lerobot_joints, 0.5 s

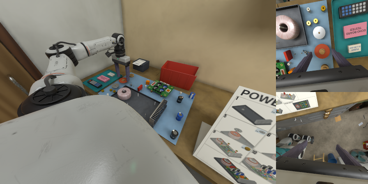R joints 30 117 -7 120 123 -99 23, 275 -416 216, 0 0 -100, 0 -100 0, 128. L joints 84 92 -81 78 -90 93 7, 343 642 49, 0 -1 -100, -36 93 -1, 87. Torso joints 364. Base. Head 58 42. Camera 115 71 439, 40 63 -67, 84 -54 0
{"right_j1.pos": 29.9, "right_j2.pos": 117.1, "right_j3.pos": -7.0, "right_j4.pos": 119.7, "right_j5.pos": 123.3, "right_j6.pos": -98.8, "right_j7.pos": 23.4, "right_grip.pos": 100, "left_j1.pos": 83.9, "left_j2.pos": 92.3, "left_j3.pos": -80.6, "left_j4.pos": 78.2, "left_j5.pos": -89.8, "left_j6.pos": 93.4, "left_j7.pos": 6.8, "left_grip.pos": 68, "t1.pos": 363.6, "forward.pos": 0.0, "left.pos": 0.0, "turn_left.pos": 0.0, "pan.pos": 57.5, "tilt.pos": 42.0}

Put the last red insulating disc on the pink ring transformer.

{"right_j1.pos": 29.9, "right_j2.pos": 117.1, "right_j3.pos": -6.9, "right_j4.pos": 119.7, "right_j5.pos": 123.3, "right_j6.pos": -98.8, "right_j7.pos": 23.4, "right_grip.pos": 100, "left_j1.pos": 83.4, "left_j2.pos": 92.5, "left_j3.pos": -80.9, "left_j4.pos": 78.8, "left_j5.pos": -90.3, "left_j6.pos": 92.4, "left_j7.pos": 7.3, "left_grip.pos": 68, "t1.pos": 363.6, "forward.pos": 0.0, "left.pos": 0.0, "turn_left.pos": 0.0, "pan.pos": 57.4, "tilt.pos": 42.0}
